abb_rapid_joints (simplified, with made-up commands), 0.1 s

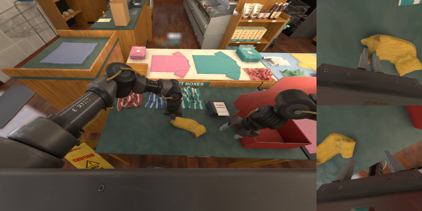R joints 97 75 -121 133 -61 -13 -10, 340 -392 942, 8 15 -98, -46 -87 -18, 76. L joints 82 -14 -115 72 -60 -2 -6, 470 -100 859, 3 -11 -99, -7 -99 11, 8. Torso joints 816. Base. Head 0 54. Camera 123 -1 1502, 58 0 -81, 0 -100 0
T_ROB_R: MoveAbsJ [97.5,75.1,-120.6,132.8,-60.8,-12.8,-10.0], v10, fine, tool0;
T_ROB_R: g_MoveTo 76.2;
T_ROB_L: MoveAbsJ [81.8,-13.9,-114.5,72.0,-59.9,-2.2,-6.5], v10, fine, tool0;
T_ROB_L: g_MoveTo 7.8;
Set_torso [816.5];
Set_base [0.0,0.0,0.0];
Set_head [0.0,54.4];

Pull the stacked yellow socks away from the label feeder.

T_ROB_L: MoveAbsJ [84.8,-11.4,-110.5,79.2,-60.9,-4.9,-1.3], v300, fine, tool0;
T_ROB_L: g_MoveTo 6.3;
Set_head [-0.1,54.4];
